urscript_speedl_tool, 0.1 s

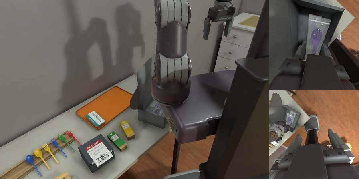R 358 370 865, 0 100 0, 98 0 21, 94. L 110 675 805, 0 100 0, 88 0 -47, 53. Base. Camera 796, -3 61 79, 100 5 0

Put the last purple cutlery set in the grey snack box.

speedl(in_tool([0.000, 0.000, 0.000, 0.00, 0.00, 0.00]), a=5) # right
rq_move(0) # right
speedl(in_tool([0.004, -0.028, 0.117, 0.00, 0.00, 0.00]), a=5) # left
rq_move(117) # left
set_base([0.000, 0.000, 0.00])
